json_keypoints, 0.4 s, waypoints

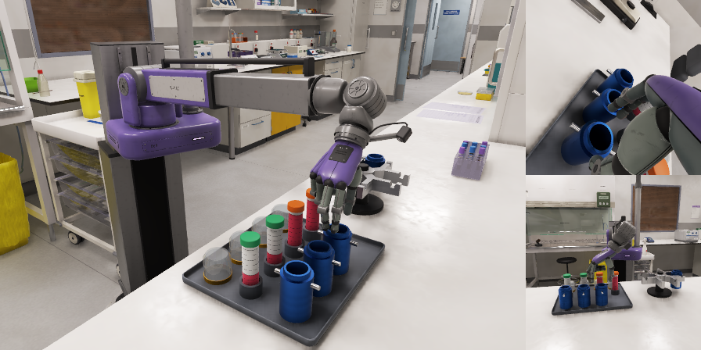R 836 88 119, 0 0 -100, 37 -93 0, 60, tips 15 10 122, 23 85 123, 6 85 123, -9 32 78, -18 32 70. Base. Camera 1285 -374 454, -78 51 -37, 55 84 0
{"arm": {"points": [836.1, 87.9, 238.5, 821.0, 124.9, 118.5, 850.9, 50.4, 118.6], "thumb": [15.2, 9.8, 122.0], "index": [23.4, 85.3, 123.0], "middle": [6.4, 84.9, 123.1], "ring": [-8.8, 31.6, 78.4], "little": [-18.4, 32.0, 70.1]}, "base": [0.0, 0.0, 0.000]}

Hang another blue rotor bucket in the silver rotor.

{"arm": {"points": [836.6, 88.2, 205.4, 821.6, 125.3, 85.3, 850.9, 50.4, 85.5], "thumb": [15.2, 10.8, 122.0], "index": [23.4, 84.3, 123.0], "middle": [6.4, 84.0, 123.1], "ring": [-8.8, 31.4, 77.2], "little": [-18.0, 32.2, 69.9]}}
